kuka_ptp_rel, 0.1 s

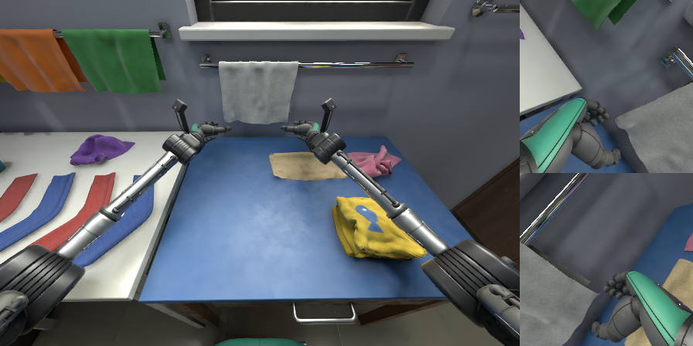R joints 53 26 -42 82 6 -38 134, 756 -110 869, 66 71 -24, 66 -71 -25, 57, tips 15 11 124, 21 83 125, 4 83 125, -13 84 122, -27 85 109. L joints 52 29 -41 83 8 -37 132, 753 135 868, 67 -71 -24, -66 -71 25, 57, tips 15 -11 124, 21 -83 125, 4 -83 126, -12 -83 121, -27 -85 110. Torso joints 174. Base. Head 0 33. Camera 182 0 1219, 70 0 -71, 0 -100 0

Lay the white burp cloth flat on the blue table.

R: PTP_REL {A1 0.49, A2 -0.37, A3 -0.10, A4 -0.99, A5 0.20, A6 0.40, A7 -0.25}
R: GRIP(56.0)
R: SET_thumb({thumb_x 0.0, thumb_y 1.5, thumb_z 0.0})
R: SET_index({index_x 0.0, index_y -1.4, index_z 0.0})
R: SET_middle({middle_x 0.0, middle_y -1.5, middle_z 0.0})
R: SET_ring({ring_x 0.0, ring_y -1.6, ring_z 0.0})
L: PTP_REL {A1 0.53, A2 -0.45, A3 -0.16, A4 -1.18, A5 0.17, A6 0.51, A7 -0.29}
L: GRIP(55.6)
L: SET_thumb({thumb_x 0.0, thumb_y -1.4, thumb_z 0.0})
L: SET_index({index_x 0.0, index_y 1.5, index_z 0.0})
L: SET_middle({middle_x 0.0, middle_y 1.5, middle_z 0.0})
L: SET_ring({ring_x 0.0, ring_y 1.6, ring_z 0.0})
